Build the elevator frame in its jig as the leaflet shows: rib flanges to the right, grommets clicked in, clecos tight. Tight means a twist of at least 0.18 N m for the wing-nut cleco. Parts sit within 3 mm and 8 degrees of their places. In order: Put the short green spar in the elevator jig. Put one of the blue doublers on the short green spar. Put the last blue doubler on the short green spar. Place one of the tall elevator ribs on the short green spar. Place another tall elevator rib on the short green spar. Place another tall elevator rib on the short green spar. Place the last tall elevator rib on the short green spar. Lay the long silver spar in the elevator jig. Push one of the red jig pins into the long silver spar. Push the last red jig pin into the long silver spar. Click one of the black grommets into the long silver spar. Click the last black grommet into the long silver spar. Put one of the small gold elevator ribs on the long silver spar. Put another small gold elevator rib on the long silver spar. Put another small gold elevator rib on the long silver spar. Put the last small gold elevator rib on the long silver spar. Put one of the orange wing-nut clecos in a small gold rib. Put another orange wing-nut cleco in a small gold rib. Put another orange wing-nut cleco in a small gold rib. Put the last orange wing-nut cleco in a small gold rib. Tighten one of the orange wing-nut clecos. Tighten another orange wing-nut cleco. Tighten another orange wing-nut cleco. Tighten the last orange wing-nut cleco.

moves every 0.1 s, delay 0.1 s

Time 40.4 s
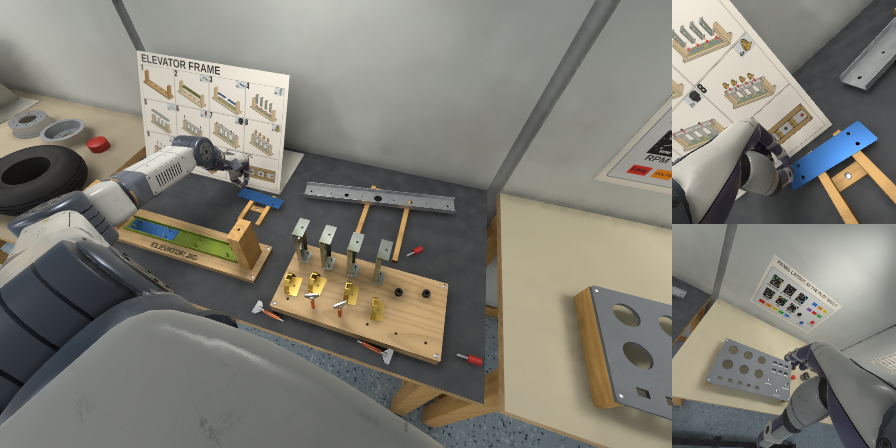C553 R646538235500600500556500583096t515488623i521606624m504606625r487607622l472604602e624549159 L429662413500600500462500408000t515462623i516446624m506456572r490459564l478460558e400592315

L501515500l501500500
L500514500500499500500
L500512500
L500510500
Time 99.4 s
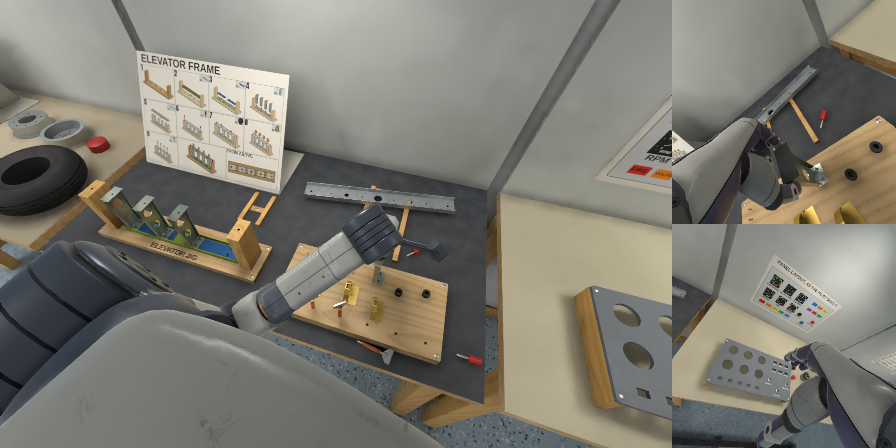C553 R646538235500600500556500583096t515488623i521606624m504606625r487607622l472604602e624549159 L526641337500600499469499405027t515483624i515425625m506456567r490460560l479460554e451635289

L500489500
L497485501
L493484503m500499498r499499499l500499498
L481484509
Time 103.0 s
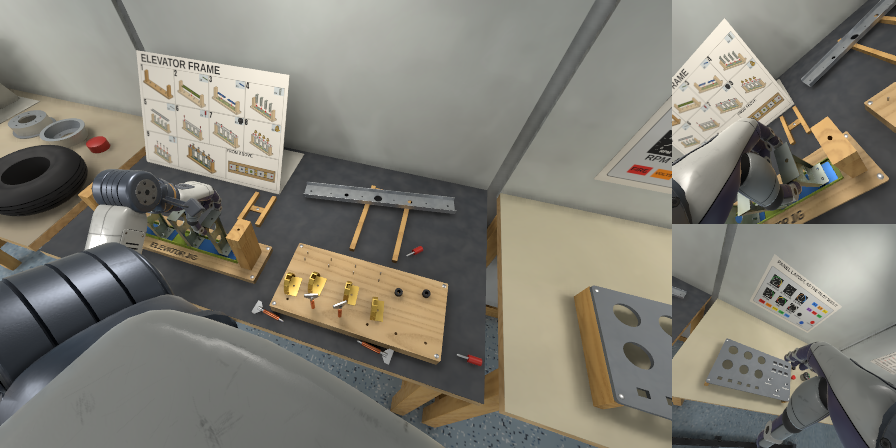C553 R646538235500600500556500583096t515488623i521606624m504606625r487607622l472604602e624549159 L426639357499600499470499405028t515483624i515425625m506455563r490457556l478459551e410624261

L500506500
L500506500
L500505500
L500504500
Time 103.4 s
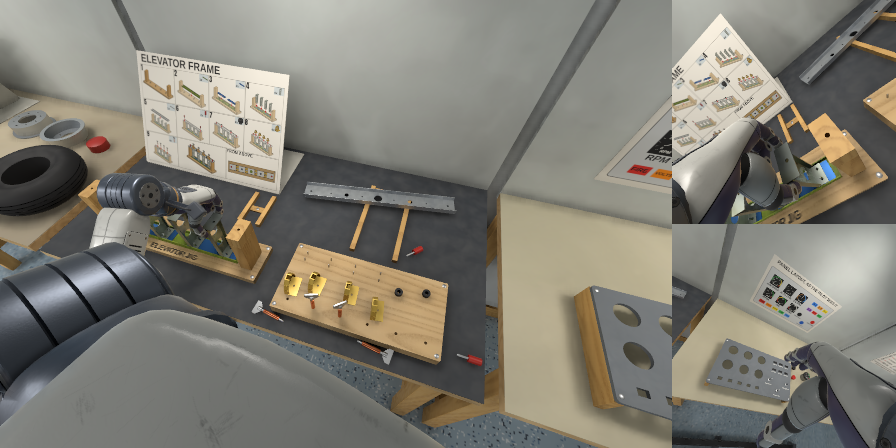C553 R646538235500600500556500583096t515488623i521606624m504606625r487607622l472604602e624549159 L426641357499600498470498405028t515483624i515425625m506455563r490457556l478459551e410624260

hold
hold
hold
Lt502483497i501516497
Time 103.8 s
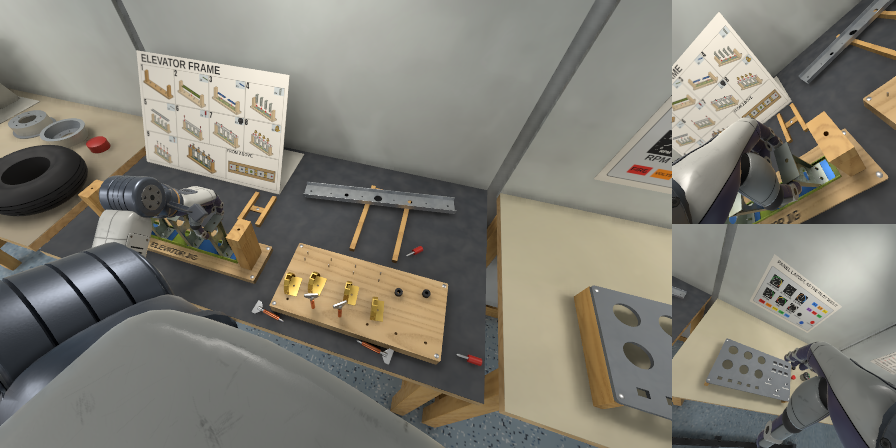C553 R646538235500600500556500583096t515488623i521606624m504606625r487607622l472604602e624549159 L426642357499600498470498405028t515483624i515425625m506455563r490457556l478459551e410625260

Lt501492499i501508499
Lt500501500i501500500
Lt500502500i501498500
Lt500504500i500496500
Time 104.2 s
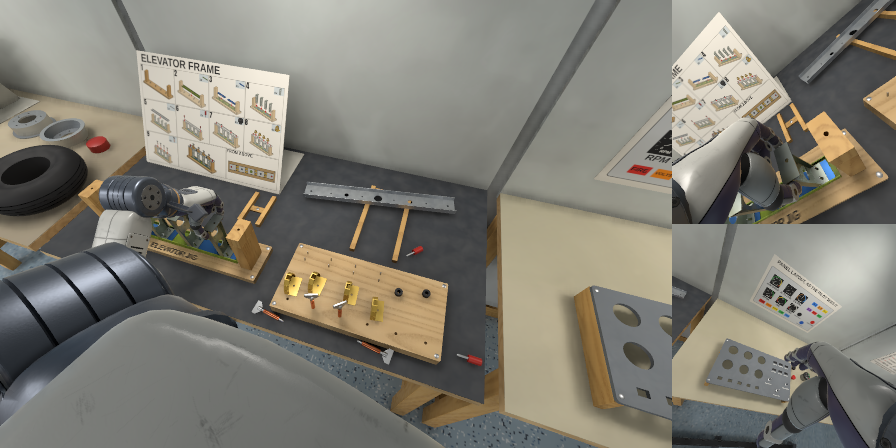C553 R646538235500600500556500583096t515488623i521606624m504606625r487607622l472604602e624549159 L426642357499600498470498405030t515484624i516424625m506455563r490457556l478459551e410625260

Lt500506500i500493500m500501503r500502502l500501501
Li499494500m500500506r500501504l500501503
Lt500503500m500500506r500502507l501502506
Lm500500506l500500504
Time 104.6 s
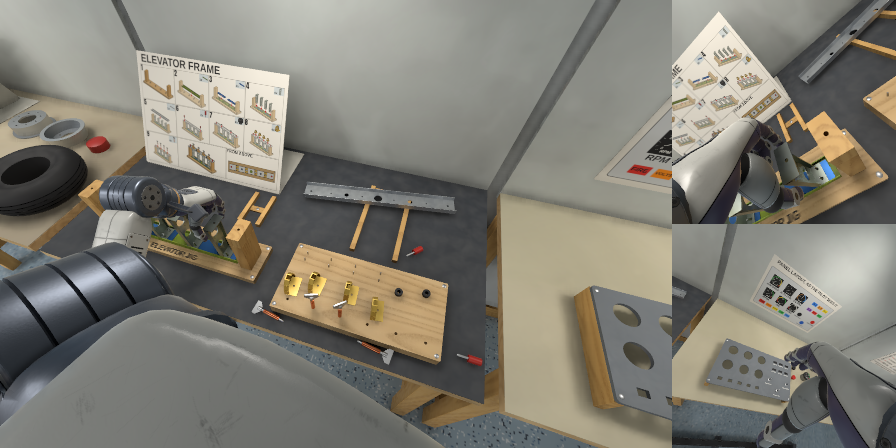C553 R646538235500600500556500583096t515488623i521606624m504606625r487607622l472604602e624549159 L426642357499600498470498405038t515490624i515417625m506456567r490458559l478460553e410625260

Lm500501505r500500504l500500502
Lm500501504r500500502l500500502
Lt500499500m500500503r500500502
hold
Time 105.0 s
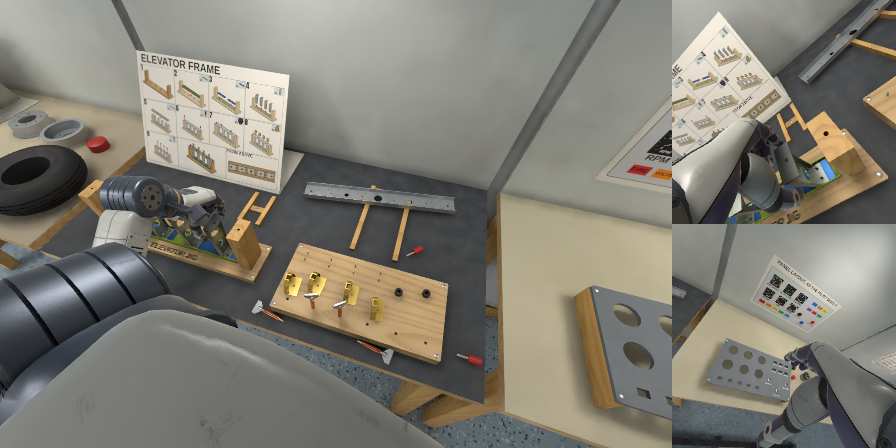C553 R646538235500600500556500583096t515488623i521606624m504606625r487607622l472604602e624549159 L426642357499600498470498405039t515490624i515417625m506457573r490459564l478460557e410625260

Lm500500501r500500502l500500502
L500494500r500501501
L500484500r500501501
L500477500l501500501
L500477500
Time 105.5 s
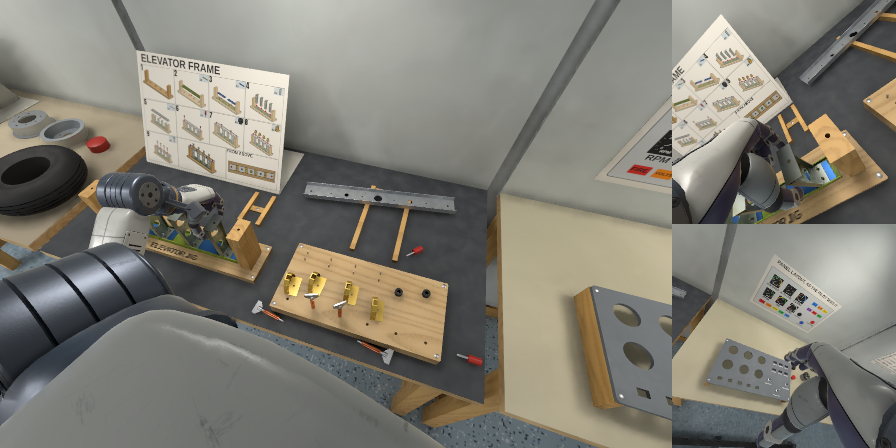C553 R646538235500600500556500583096t515488623i521606624m504606625r487607622l472604602e624549159 L426639357499600499470498405038t515490624i515417625m506456574r490460566l478460559e409624261

L500483500
hold
hold
L500500500
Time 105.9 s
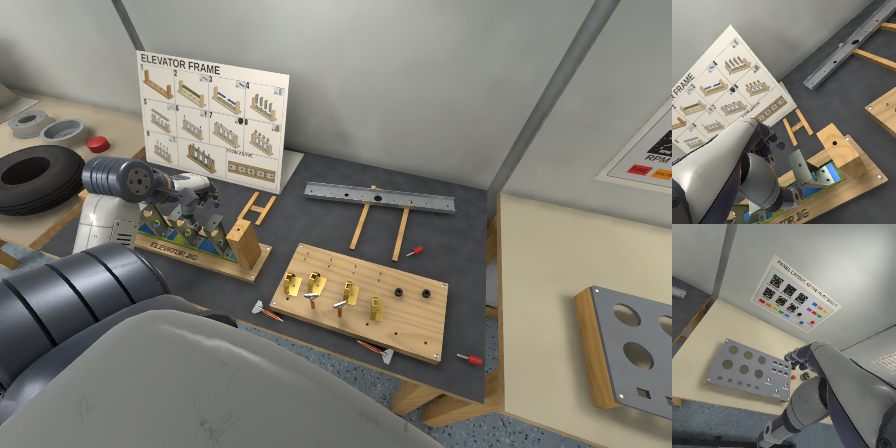C553 R646538235500600500556500583096t515488623i521606624m504606625r487607622l472604602e624549159 L426632356499600499470498405038t515490624i515417625m506456574r490460566l479460560e407623264

Lt500501500i501498500m500500501
Lt500506501i502492501m499499513
Lt500514501i505485501m498485536
Lt500519499i506485500m499453547
Lt500516498i507486498m501441536
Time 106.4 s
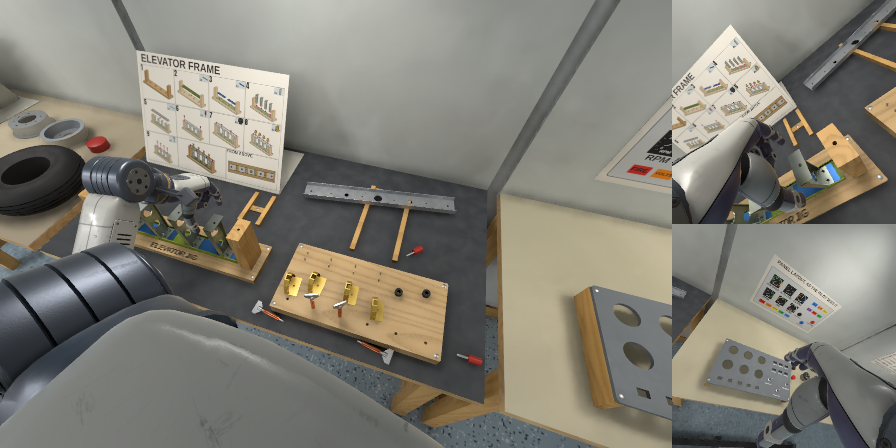C553 R646538235500600500556500583096t515488623i521606624m504606625r487607622l472604602e624549159 L426632356499600498470498405057t515500625i518404627m505451600r490460566l479460560e407623264

Lm502457514
Lm502477501
hold
Lm500495500
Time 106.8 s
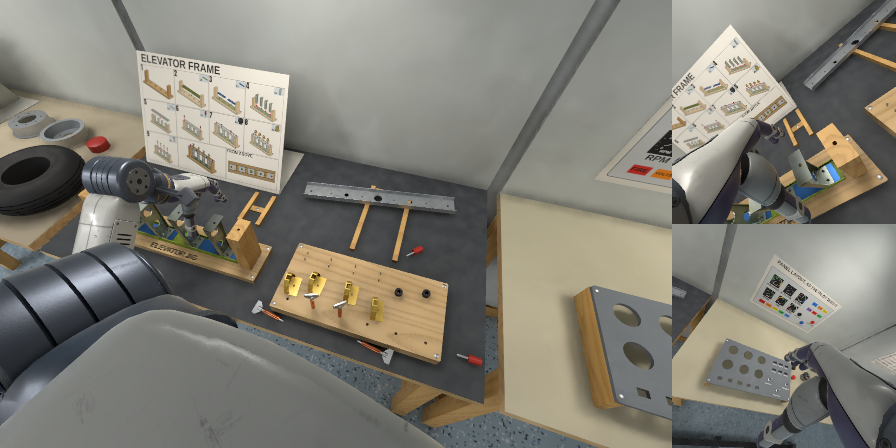C553 R646538235500600500556500583096t515488623i521606624m504606625r487607622l472604602e624549159 L426632357499600498470498405096t515512623i524396625m507397625r490460566l479460560e407623264

L506496502
L516491505t500499500i500501500m500501500
L528490511500499500500t500489501i500512500m500512500
L538495517t500484501i500511500
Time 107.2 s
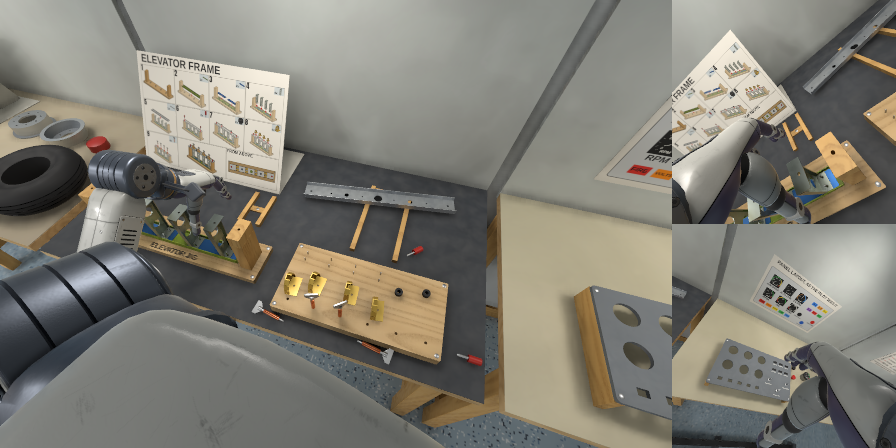C553 R646538235500600500556500583096t515488623i521606624m504606625r487607622l472604602e624549159 L431630358499600499470498405096t515511623i524398626m506395625r490460566l479460560e407623267

L544500522501498500500t500486501i500508499m500512500
L546504524501498500500t500495500i500502499m500505500e519507533
L548506525501497499500t500497500i500504500m500505500
L548508525t500496500i500502500m500501500
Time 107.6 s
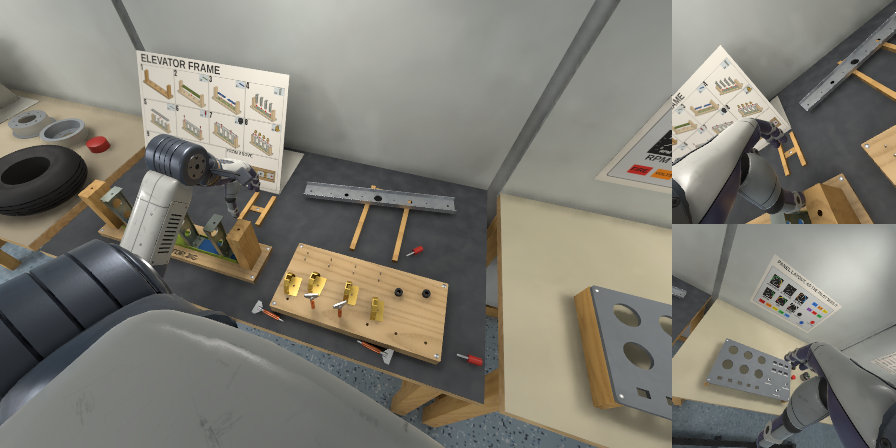C553 R646538235500600500556500583096t515488623i521606624m504606625r487607622l472604602e624549159 L449630367499600499473499404073t515496624i523409625m506408625r490460566l479460560e412624280

L547510524501498500500t500488500i500505501m500504500r500500498l500500498
L546511524501497500500t500496500i500503500m500502500r500500499l500501500
L546512524501497499500t500503500i500501500r500500501
L546513524501497499500r500500501l500500501
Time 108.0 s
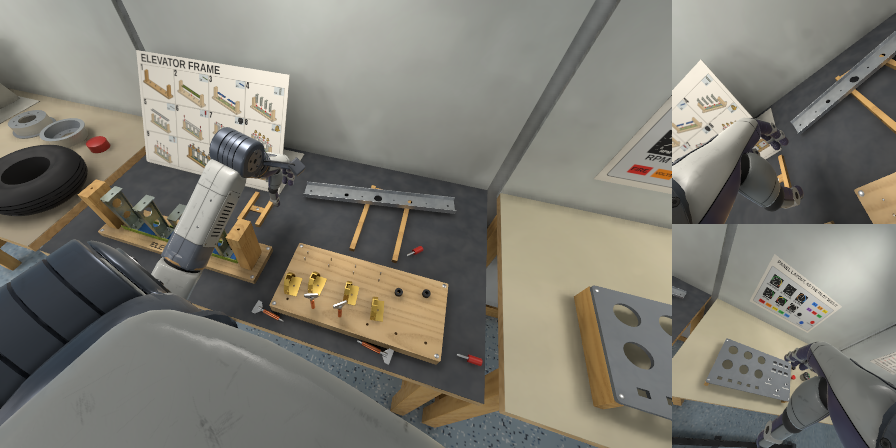C553 R646538235500600500556500583096t515488623i521606624m504606625r487607622l472604602e624549159 L469635378499600500477499403061t515489624i523414626m506412625r490460565l479461559e423626293

L546514524
L546514523501498500500i500499500
L546514522501498500500
L546515521501498499500
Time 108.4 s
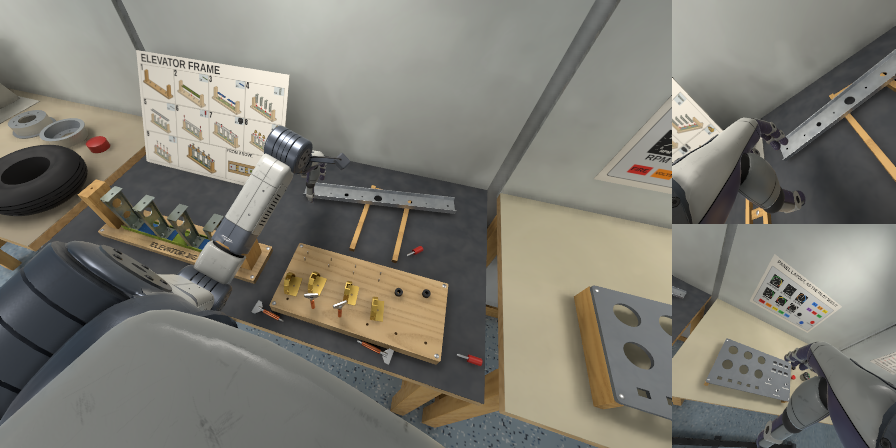C553 R646538235500600500556500583096t515488623i521606624m504606625r487607622l472604602e624549159 L489641388499600500480500402068t515495625i523412625m506412625r490460566l479461560e438627303

L546516521501498499500
L546518521501498500500
L546519520501498500500
L547519519
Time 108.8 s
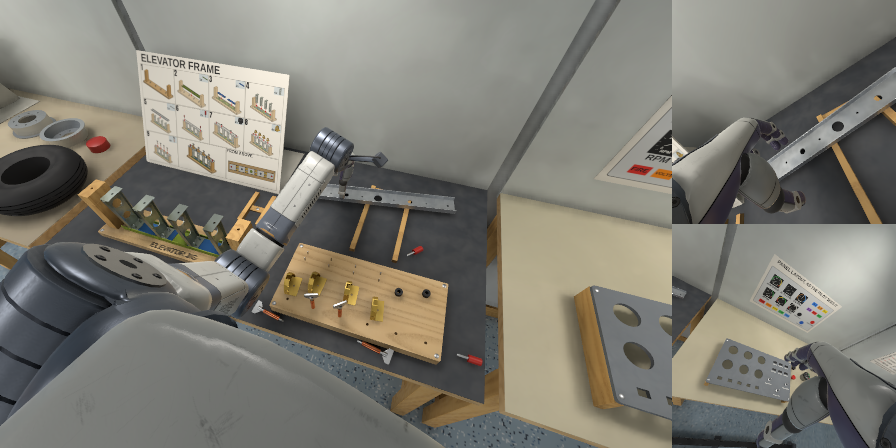C553 R646538235500600500556500583096t515488623i521606624m504606625r487607622l472604602e624549159 L509648398500600501483500401068t515495625i523412625m506412625r490460566l479461560e455626310

L545519518501499499500
L542519516e529485514
L535517513501499499500e521484515
L526513510e516486513
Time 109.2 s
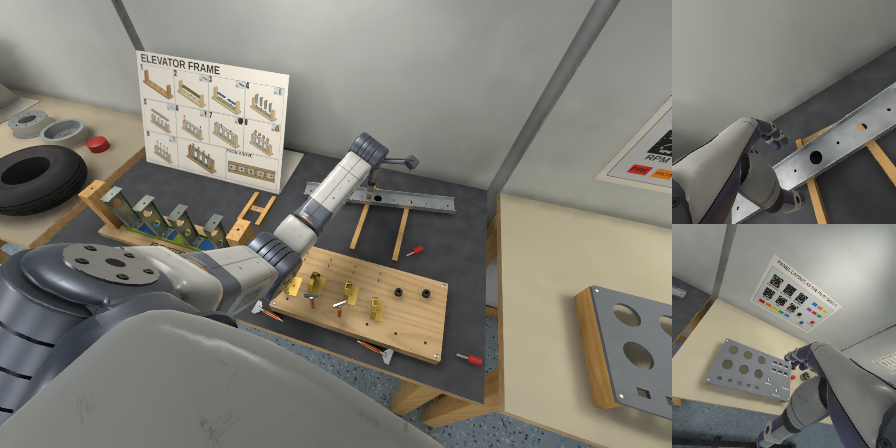C553 R646538235500600500556500583096t515488623i521606624m504606625r487607622l472604602e624549159 L528656405500600501484501401068t515495625i523412625m506412625r490460566l479461560e470620316

L515508506e509491508
L506504502e503496504
hold
hold
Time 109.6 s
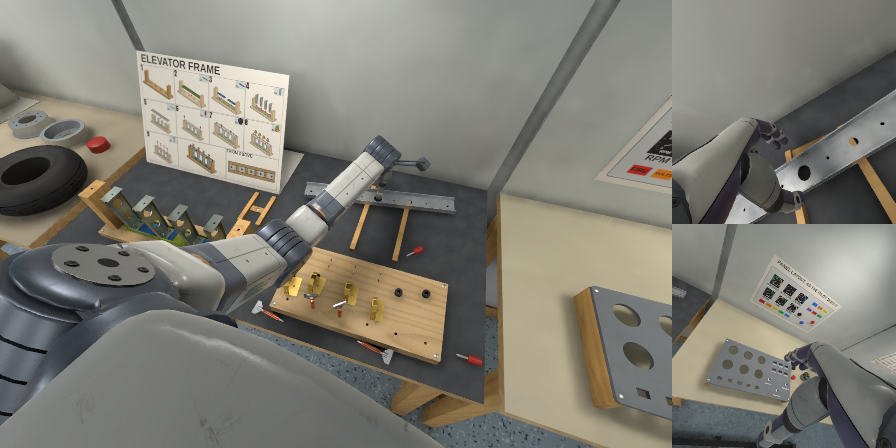C553 R646538235500600500556500583096t515488623i521606624m504606625r487607622l472604602e624549159 L534659407500600502485502401068t515495625i523412625m506412625r490460566l479461560e474616320

hold
hold
L500509501499499500500
L500517501
L500520500
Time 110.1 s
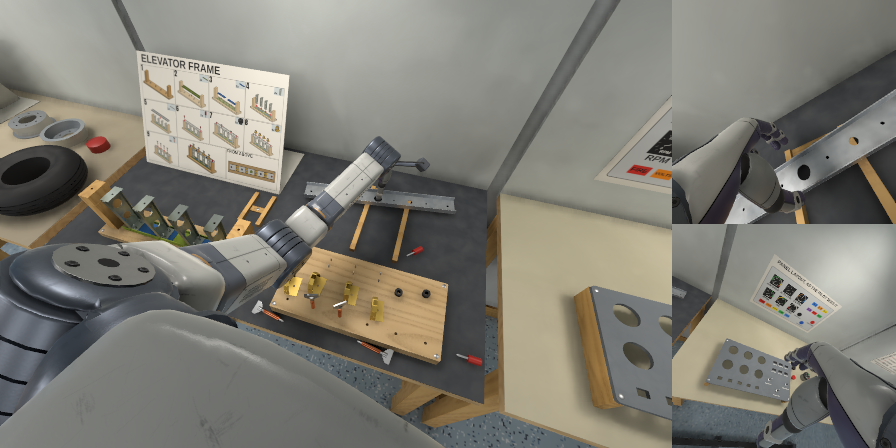C553 R646538235500600500556500583096t515488623i521606624m504606625r487607622l472604602e624549159 L533660407500600501485501401068t515495625i523412625m506412625r490460566l479461560e475616320

L500519500
L500516500
L501513500
L501508499
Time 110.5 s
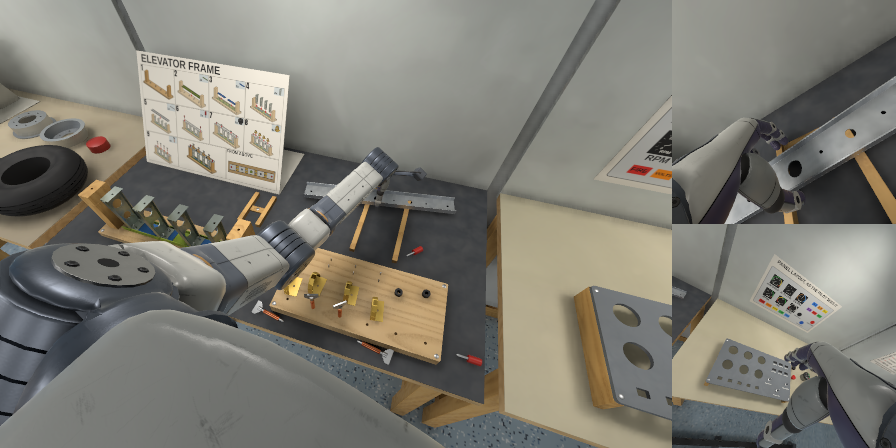C553 R646538235500600500556500583096t515488623i521606624m504606625r487607622l472604602e624549159 L533668408500600501486501401068t515495625i523412625m506412625r490460566l479461560e476616319

hold
L499500500
Lt500495500i500505500m500505500
hold
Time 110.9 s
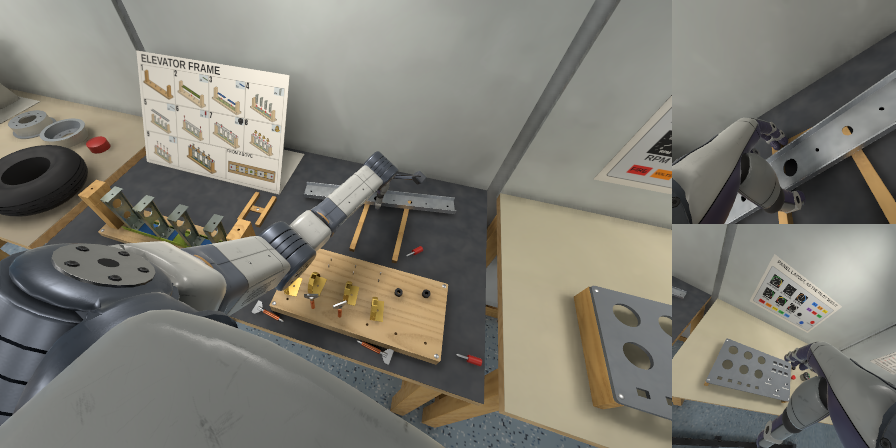C553 R646538235500600500556500583096t515488623i521606624m504606625r487607622l472604602e624549159 L534670407501600501485501401068t515495625i523412625m506412625r490460566l479461560e476616319

Li500505500m500505500
Lt500496500i500505500m500505500
Lt500496500i500505500m500505500
Lt500496500i500505500m500505500
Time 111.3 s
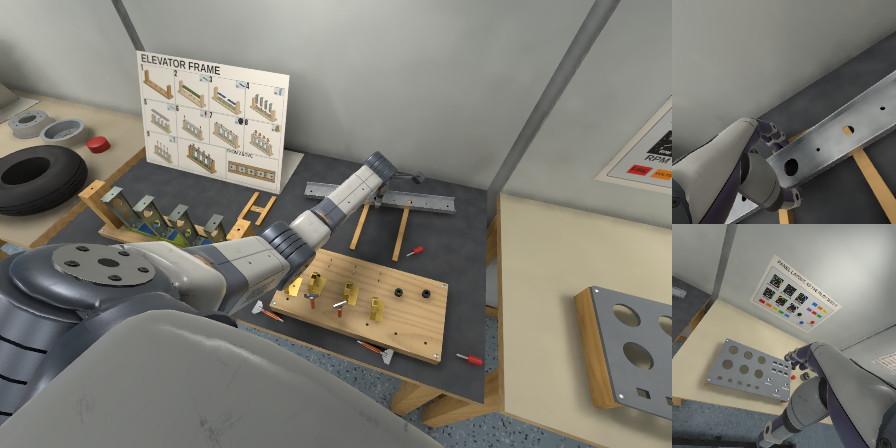C553 R646538235500600500556500583096t515488623i521606624m504606625r487607622l472604602e624549159 L533670407501600501486501401057t515490625i523418625m506417625r490460566l479461560e476616319

Lt500501500i501500500m500501500
Lt500490499i500504500m500505499r500500499l500500499
Lt501478497i499509499m500509498r500500497l500500497
Lt502470494i498514498m500514496l501500497
Lr500500497
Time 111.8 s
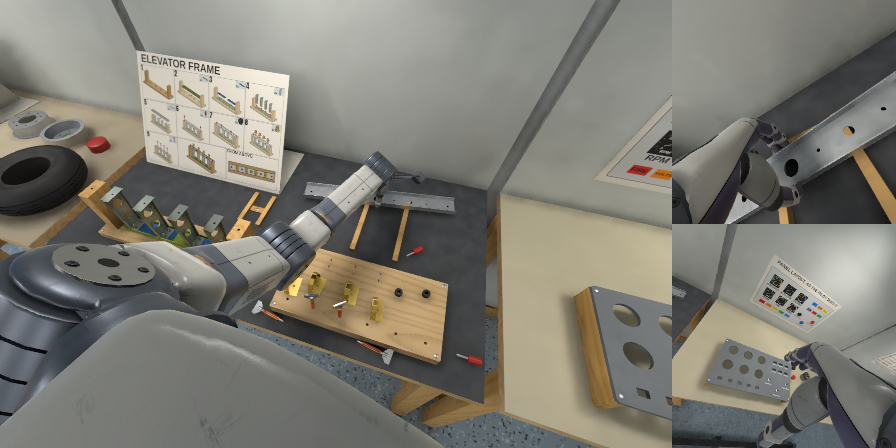C553 R646538235500600500556500583096t515488623i521606624m504606625r487607622l472604602e624549159 L533670407500600501486501401051t515487624i524421626m507420625r490460564l478461558e476616319

Lt502470493i499516497m499516496r500500497l501499498
Ll501499498
Lr500500497l500500498
Lr500500497l500500498
L500498500
L500491500r500499498l500499498
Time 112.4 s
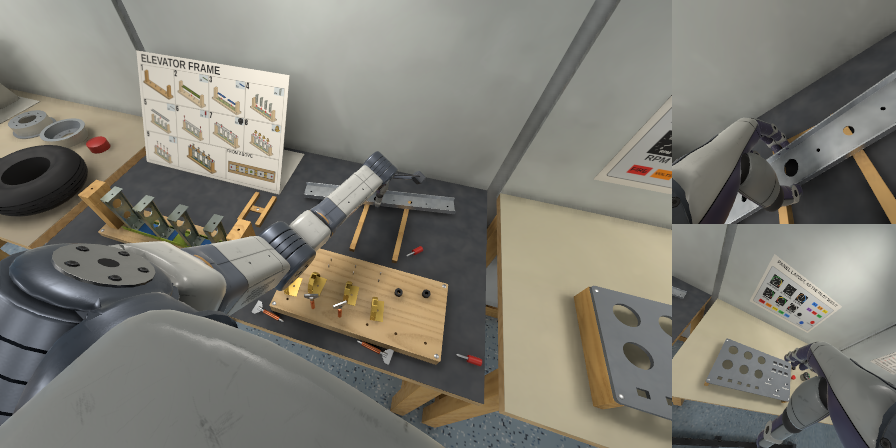C553 R646538235500600500556500583096t515488623i521606624m504606625r487607622l472604602e624549159 L533670407500600501486501401050t515486624i524421625m506421625r490460560l479460554e476616319

L499482499
L492476493
L482474486500501501500r499499499l500499499
L467477483500502501500
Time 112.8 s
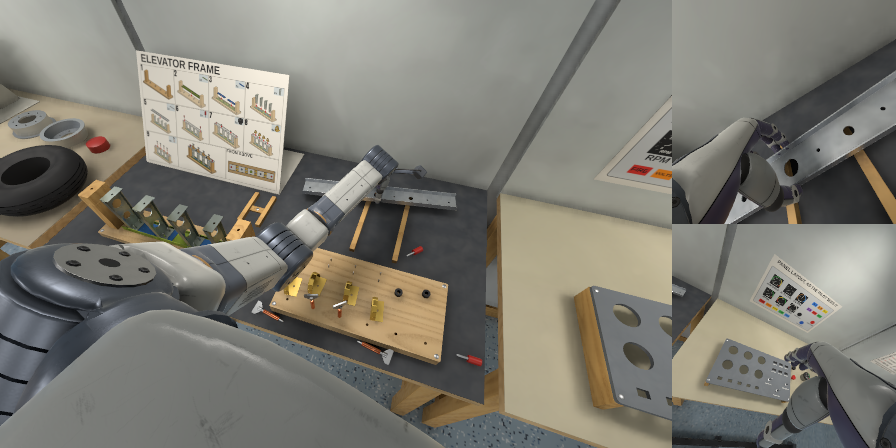C553 R646538235500600500556500583096t515488623i521606624m504606625r487607622l472604602e623549159 L532664406501600501486501401050t515486624i524421625m506421625r490459558l479459552e473617318

L455480484499502500500
L448483485499502500500r500499499l500500499
L448484485499502500500
L448485485499502500500
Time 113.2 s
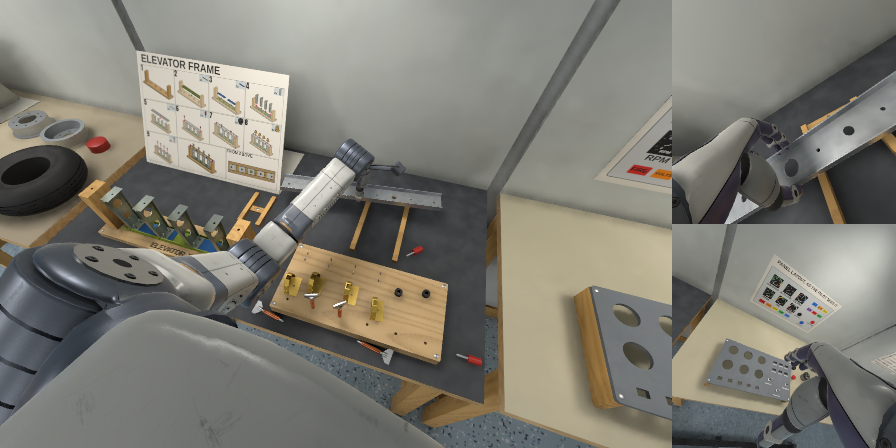C553 R646538235500600500556500583096t515488623i521606624m504606625r487607622l472604602e624549159 L515655399500600501483501401050t515486624i524421625m506421625r490459557l478458551e457623313

L448485486500502500500e451501488
L448485486500502500500
L448485486499502500500
L448485486499502500500
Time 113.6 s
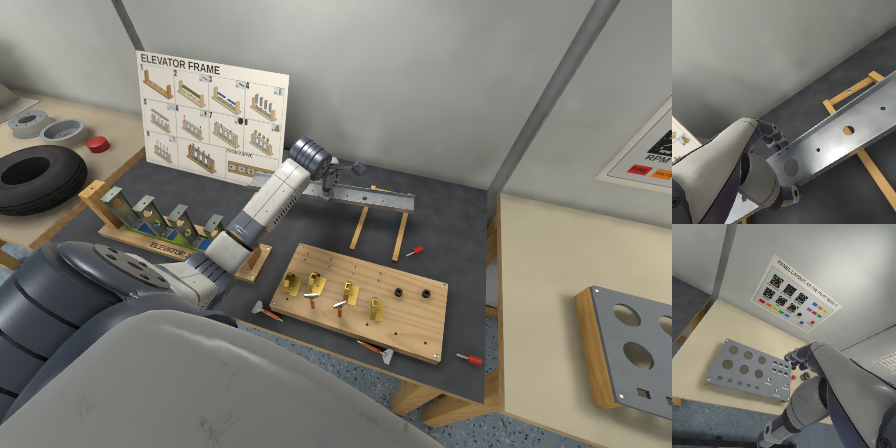C553 R646538235500600500556500583096t515488623i521606624m504606625r487607622l472604602e624549159 L490648392500600501480501402050t515486624i524421625m506421625r490458556l478458551e432624306

L448485486499502500500
L448485486
L449485486500502501500
L449486486
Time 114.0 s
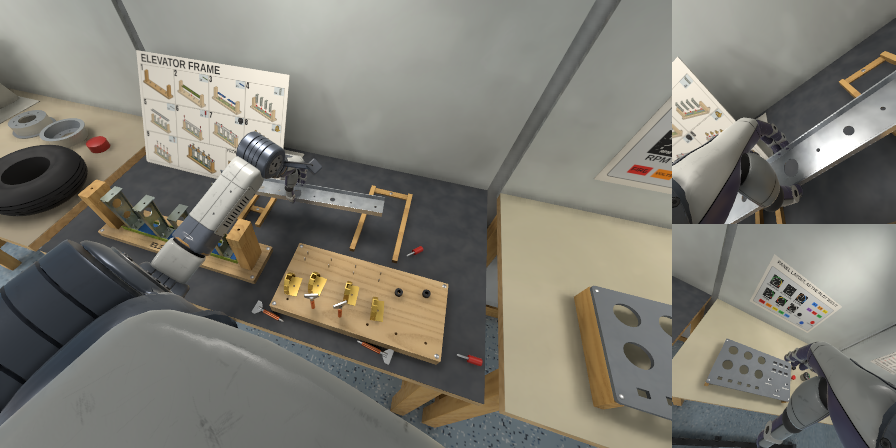C553 R646538235500600500556500583096t515488623i521606624m504606625r487607622l472604602e624549159 L471643387500600500478500403050t515486624i524421625m506421625r490458556l478458551e419621300

L448486486499502500500
L448485486
L449485486500502500500
L449486486
